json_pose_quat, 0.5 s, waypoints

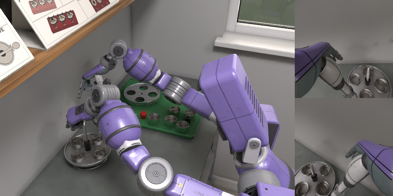R 687 -299 233, -1 34 -94, 100 -1 -2, 67, tips 15 -9 124, 15 102 125, 6 44 74, -10 40 66. L 673 -117 233, 4 -34 -94, -99 -16 1, 66, tips 15 9 124, 15 -101 125, 6 -44 74, -10 -40 66. Base. Camera 330 726 952, 11 -82 -57, -99 -12 0
{"right": {"position": [0.687, -0.299, 0.233], "rotation": [0.128, -0.701, -0.692, -0.118], "gripper": 0.067, "thumb": [0.015, -0.009, 0.124], "index": [0.015, 0.102, 0.125], "middle": [0.006, 0.044, 0.074], "ring": [-0.010, 0.040, 0.066]}, "left": {"position": [0.673, -0.117, 0.233], "rotation": [0.116, 0.751, -0.637, 0.127], "gripper": 0.066, "thumb": [0.015, 0.009, 0.124], "index": [0.015, -0.101, 0.125], "middle": [0.006, -0.044, 0.074], "ring": [-0.010, -0.040, 0.066]}, "base": [0.000, 0.000, 0.000]}

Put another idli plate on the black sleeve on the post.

{"right": {"position": [0.687, -0.300, 0.233], "rotation": [0.129, -0.701, -0.692, -0.118], "gripper": 0.066, "ring": [-0.010, 0.041, 0.065]}, "left": {"position": [0.672, -0.117, 0.233], "thumb": [0.015, 0.008, 0.124], "index": [0.015, -0.102, 0.126]}, "base": [-0.019, -0.056, -0.126]}
